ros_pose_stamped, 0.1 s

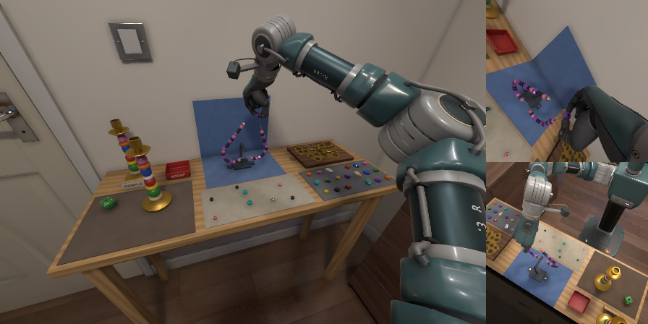R 638 -244 211, -2 -28 -96, 97 24 -9, 5, tips 18 32 106, 18 60 108, 7 44 65, -10 42 57, -22 41 52. Base. Head -18 33. Camera 138 -31 401, 79 -25 -55, -30 -95 0
pose: {position: {x: 0.6383, y: -0.2438, z: 0.2114}, orientation: {x: 0.606, y: 0.782, z: -0.119, w: 0.080}}
gripper: {position: 0.0045}
thumb: {thumb_x: 0.0181, thumb_y: 0.0325, thumb_z: 0.1064}
index: {index_x: 0.0183, index_y: 0.0597, index_z: 0.1079}
middle: {middle_x: 0.0067, middle_y: 0.0442, middle_z: 0.0647}
ring: {ring_x: -0.0104, ring_y: 0.0418, ring_z: 0.0572}
little: {little_x: -0.0219, little_y: 0.0408, little_z: 0.0519}
base: {forward: 0.0000, left: 0.0000, turn_left: 0.000}
head: {pan: -0.308, tilt: 0.583}

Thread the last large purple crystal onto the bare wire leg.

pose: {position: {x: 0.6381, y: -0.2454, z: 0.2057}, orientation: {x: 0.606, y: 0.782, z: -0.119, w: 0.080}}
gripper: {position: 0.0000}
thumb: {thumb_x: 0.0184, thumb_y: 0.0349, thumb_z: 0.1050}
index: {index_x: 0.0191, index_y: 0.0551, index_z: 0.1057}
middle: {middle_x: 0.0067, middle_y: 0.0442, middle_z: 0.0646}
ring: {ring_x: -0.0105, ring_y: 0.0420, ring_z: 0.0571}
little: {little_x: -0.0216, little_y: 0.0408, little_z: 0.0518}
base: {forward: -0.0002, left: -0.0001, turn_left: 0.000}
